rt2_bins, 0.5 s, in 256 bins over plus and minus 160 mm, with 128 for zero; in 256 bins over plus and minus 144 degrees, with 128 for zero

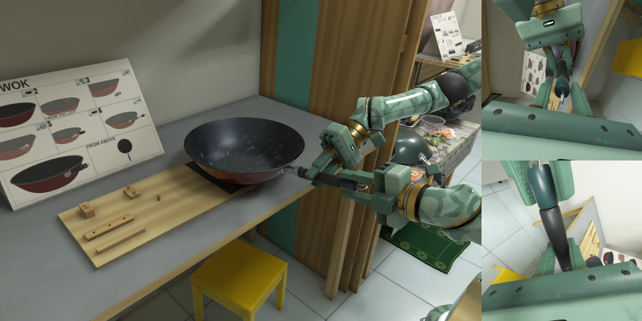R 621 97 103, 53 66 -53, 46 29 84, 23. L 553 143 128, 79 -57 -23, -22 9 -97, 33. Base. Camera 624 791 537, 20 -84 -50, -97 -24 1

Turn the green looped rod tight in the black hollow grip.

0 128 128 128 128 128 128 209 128 129 127 80 162 125 177 128 128 128
